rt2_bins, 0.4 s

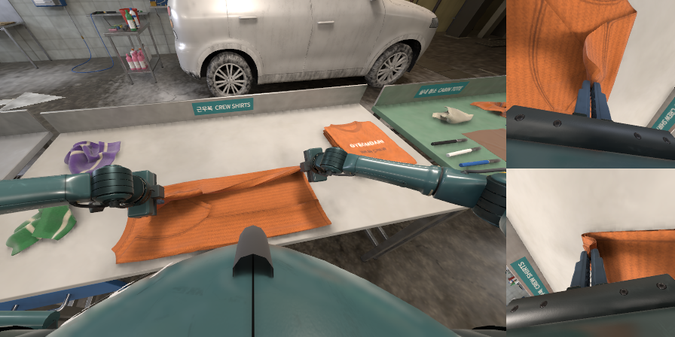R 573 -199 879, 59 12 -80, -79 -14 -60, 4. L 397 286 930, 41 8 -91, 89 17 42, 5. Base. Head 0 48. Camera 108 0 1391, 67 0 -74, 0 -100 0

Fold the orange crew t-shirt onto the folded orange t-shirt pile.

0 119 127 119 129 116 127 240 110 125 103 130 123 128 239 128 128 128 128 128
